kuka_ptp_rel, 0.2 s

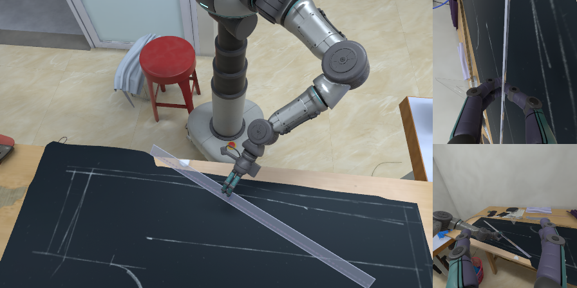R joints 141 35 63 127 -27 14 67, 292 62 396, 34 94 -7, 94 -34 -3, 83, tips 0 -50 96, 8 49 97, -8 49 97. L joints 132 85 11 105 4 27 -80, 367 418 66, 78 19 -60, -58 -15 -80, 0, tips 0 2 95, 8 -6 96, -8 -5 96. Torso joints 319. Camera 527 584 769, -28 -36 -89, -78 63 -1

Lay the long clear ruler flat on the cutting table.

R: PTP_REL {A1 -0.23, A2 -0.04, A3 -0.13, A4 0.20, A5 -0.14, A6 0.34, A7 -0.15}
L: PTP_REL {A1 -7.99, A2 -7.57, A3 3.03, A4 -10.38, A5 7.44, A6 -4.12, A7 5.59}
SET_torso({t1 1.7})
